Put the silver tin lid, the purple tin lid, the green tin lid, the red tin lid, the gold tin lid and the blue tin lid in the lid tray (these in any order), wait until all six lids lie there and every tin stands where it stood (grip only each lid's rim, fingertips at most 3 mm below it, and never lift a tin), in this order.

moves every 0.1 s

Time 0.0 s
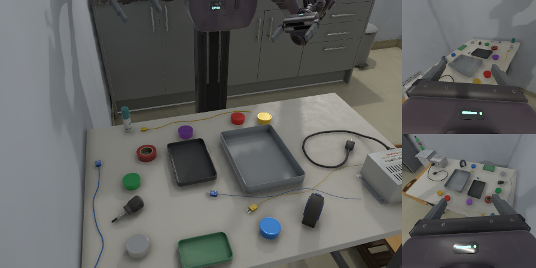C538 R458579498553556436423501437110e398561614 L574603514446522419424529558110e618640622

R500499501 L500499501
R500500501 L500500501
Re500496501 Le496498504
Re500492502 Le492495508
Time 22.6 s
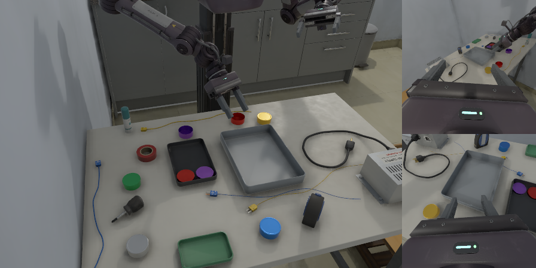C538 R533646468549563440425497434057e429572529 L600603527461522410415529544110e609625651

R537502543497490494500
R537505542498493495500
R534508535499496497500e518514488
R529512527
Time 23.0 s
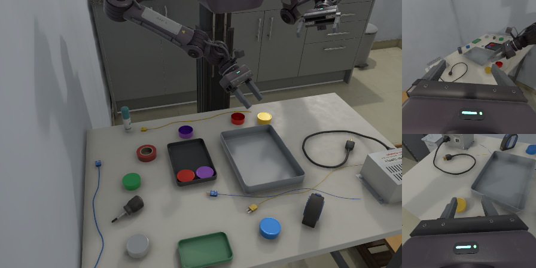C538 R549649486560558445432500426057e435578525 L600603527461522410415529544110e609625651

R521513518
R512512509
R505508502
hold
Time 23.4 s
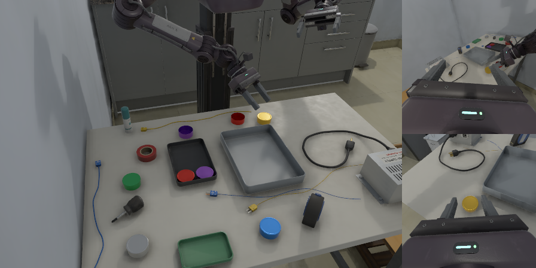C538 R555653490560558445432500426057e441583523 L600603527461522410415529544110e609625651

R500500501500499500500
hold
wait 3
R499500500
hold
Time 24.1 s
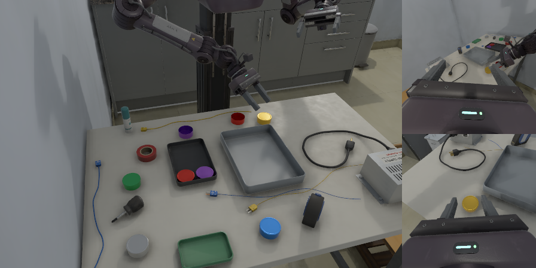C538 R555654490561558445433500426057e441583523 L600603527461522410415529544110e609625651

hold
hold
R502503498500500500515
R505508494
R506512494
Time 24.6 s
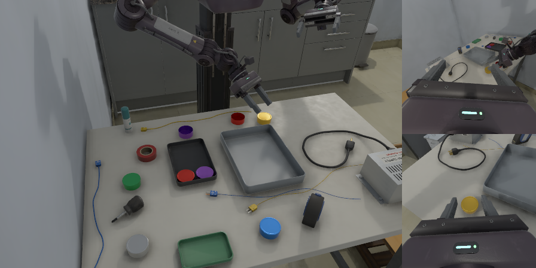C538 R557657488561558445433500426057e442584522 L600603527461522410415529544110e609625651

R504514496499501500500
R502514499
R500511500
R500507501
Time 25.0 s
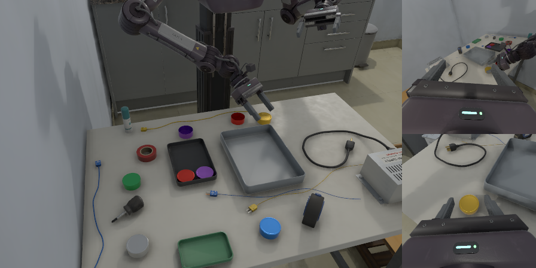C538 R558662487560558445432500426072e446587521 L600603527461522410415529544110e609625651

R500504501
R499502501
hold
hold
hold
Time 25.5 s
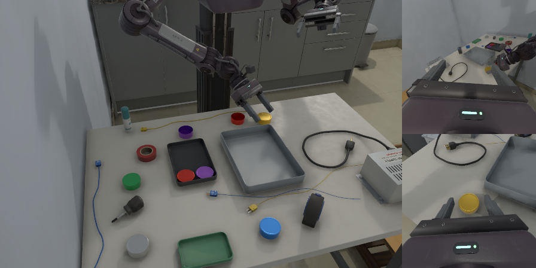C538 R558663487560558445432500426072e446588521 L600603527461522410415529544110e609625651

R500499501500500499475
hold
R500499500500500500500
R500499500
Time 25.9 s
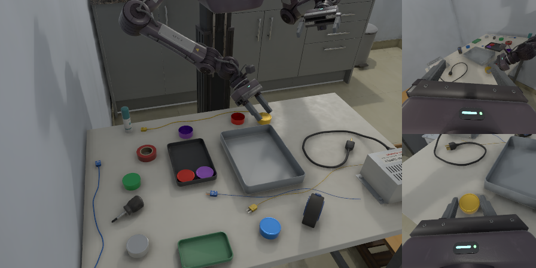C538 R558663487560557445432500426052e446588522 L600603527461522410415529544110e609625651

hold
hold
R499496501500500500495
R499489501
R495481499
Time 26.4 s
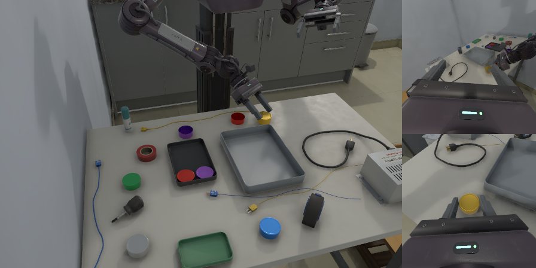C538 R558662487560557445432500426051e445587522 L600603527461522410415529544110e609625651

R488475495500502500500
R477475489501505499500
R464478482502508498500
R455483477502511498500
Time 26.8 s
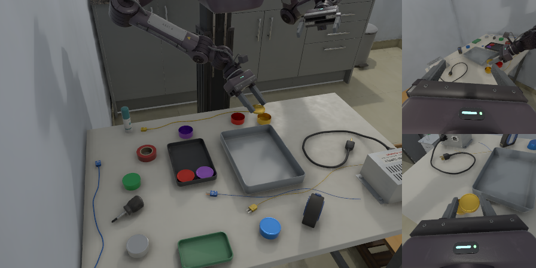C538 R548651482557557441427502431051e436580525 L600603527461522410415529544110e609625651

R451487475502513498500e476481516
R451491475501514498500
R451495475501515497500
R451498474502515497500
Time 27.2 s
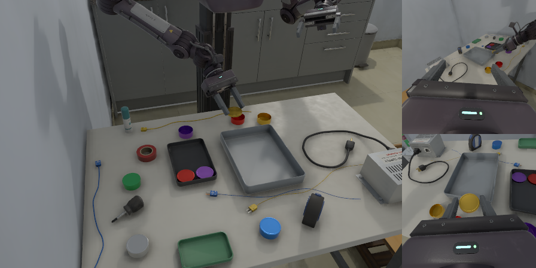C538 R526647470546557432415507448051e425573533 L600603527461522410415529544110e609625651

R451499473501514497500
R451502474501514498500
R453505474501513498500
R460509474501511498500
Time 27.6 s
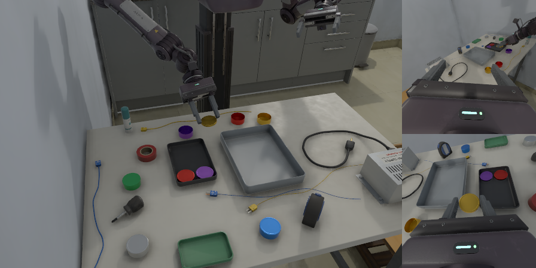C538 R505648458533557425406511467051e420569539 L599603527461522410415529544110e609625651

R470514478500508499500
R481514485500504499500
R491512491
R497508496500501500500
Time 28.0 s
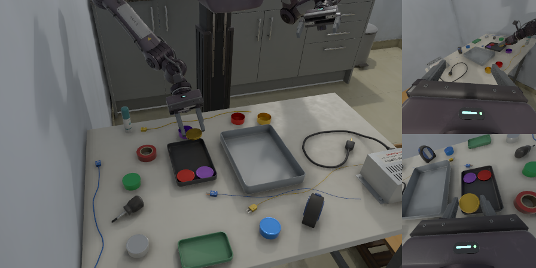C538 R495654450528557423404513475051e421571538 L599603527461522410415529544110e609625651

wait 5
R501499501
hold
hold
hold
